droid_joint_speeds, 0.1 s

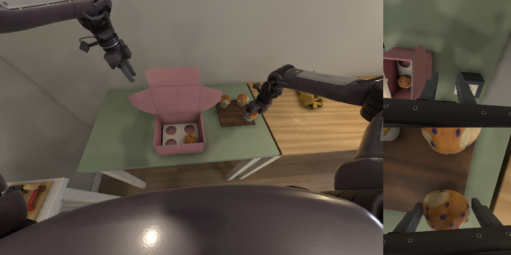R joints 95 54 -121 75 -57 8 100, 557 -400 52, 11 2 -99, 24 -97 0, 86. L joints 123 17 -138 58 -66 53 -140, 634 202 297, 0 -17 -99, 100 -1 0, 31. Torso joints 797. Base. Head -6 57. Camera 127 -8 644, 53 -5 -84, -10 -100 0

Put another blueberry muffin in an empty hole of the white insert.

[0.00, 0.00, 0.00, 0.00, 0.00, 0.00, 0.00, 0.25, 0.00, 0.00, 0.00, 0.00, 0.00, 0.00, 0.00, 0.72, 0.000, 0.000, 0.000, 0.00, 0.00, 0.00]
